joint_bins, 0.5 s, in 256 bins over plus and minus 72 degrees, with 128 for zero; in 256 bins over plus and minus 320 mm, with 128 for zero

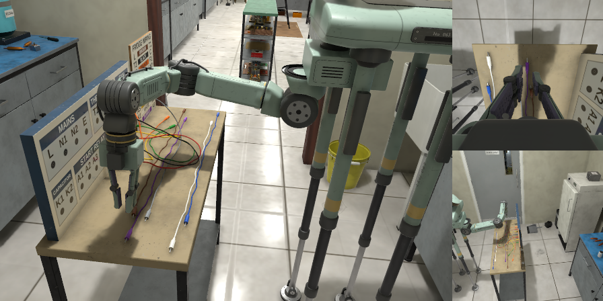R joints 7 98 -80 92 99 -92 -4, 642 375 890, 0 14 -99, 100 0 0, 18. Torso joints 596. Base. Camera 364 1019 1410, 6 -87 -49, -99 -10 4

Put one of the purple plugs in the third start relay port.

133 124 122 135 124 134 128 39 127 128 128 128
